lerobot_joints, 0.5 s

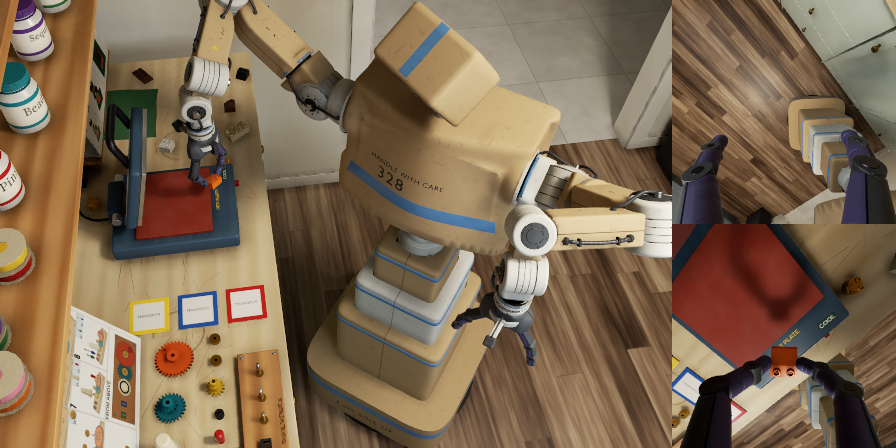R joints 10 126 -8 131 -66 27 -41, 235 -469 140, 0 1 -100, -99 12 0, 26, tips 0 -22 146, 0 21 146. L joints 143 36 -116 110 -84 40 -113, 351 278 227, 0 0 -100, 0 -100 0, 126, tips 0 75 146, 0 -74 147. Torso joints 435. Base. Camera 1002 299 1356, -52 -29 -80, -50 87 1
{"right_j1.pos": 10.3, "right_j2.pos": 126.0, "right_j3.pos": -8.0, "right_j4.pos": 130.8, "right_j5.pos": -65.7, "right_j6.pos": 27.3, "right_j7.pos": -41.5, "right_grip.pos": 21, "right_thumb_x.pos": 0.0, "right_thumb_y.pos": -21.8, "right_thumb_z.pos": 145.6, "right_index_x.pos": 0.0, "right_index_y.pos": 21.2, "right_index_z.pos": 146.2, "left_j1.pos": 143.5, "left_j2.pos": 35.6, "left_j3.pos": -115.8, "left_j4.pos": 109.6, "left_j5.pos": -83.7, "left_j6.pos": 40.0, "left_j7.pos": -113.3, "left_grip.pos": 100, "left_thumb_x.pos": 0.0, "left_thumb_y.pos": 74.6, "left_thumb_z.pos": 146.0, "left_index_x.pos": 0.0, "left_index_y.pos": -74.0, "left_index_z.pos": 146.6, "t1.pos": 435.0, "forward.pos": 0.0, "left.pos": 0.0, "turn_left.pos": 0.0}

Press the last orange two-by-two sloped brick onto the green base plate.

{"right_j1.pos": 9.2, "right_j2.pos": 126.3, "right_j3.pos": -7.1, "right_j4.pos": 130.6, "right_j5.pos": -65.5, "right_j6.pos": 27.4, "right_j7.pos": -41.0, "right_grip.pos": 9, "right_thumb_x.pos": 0.0, "right_thumb_y.pos": -11.5, "right_thumb_z.pos": 142.3, "right_index_x.pos": 0.0, "right_index_y.pos": 6.3, "right_index_z.pos": 141.3, "left_j1.pos": 143.2, "left_j2.pos": 35.6, "left_j3.pos": -116.1, "left_j4.pos": 109.1, "left_j5.pos": -83.6, "left_j6.pos": 39.8, "left_j7.pos": -113.9, "left_grip.pos": 100, "left_thumb_x.pos": 0.0, "left_thumb_y.pos": 74.6, "left_thumb_z.pos": 146.0, "left_index_x.pos": 0.0, "left_index_y.pos": -74.0, "left_index_z.pos": 146.6, "t1.pos": 435.0, "forward.pos": -72.1, "left.pos": -26.6, "turn_left.pos": -11.3}
